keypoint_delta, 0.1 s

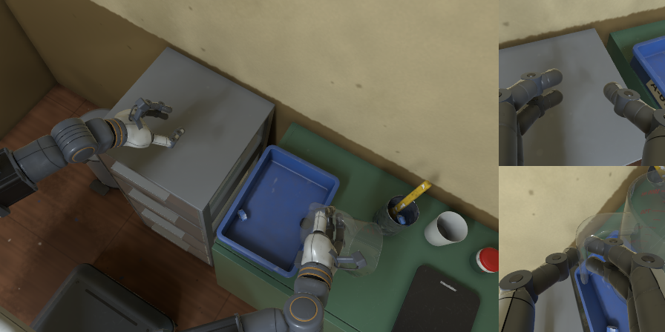R 211 777 231, 36 41 84, 43 72 -54, 4, tips 0 -10 145, 12 10 146, -12 11 146. L -138 824 465, 62 59 52, 62 4 -78, 40, tips 0 30 145, 12 -27 146, -12 -27 146. Camera 1006, 5 92 40, 100 -5 0

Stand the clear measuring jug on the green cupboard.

R511499487510512491510501493t500520490i500482491m500486494 L529513491491514498479517500t500501501i500497501m500497501
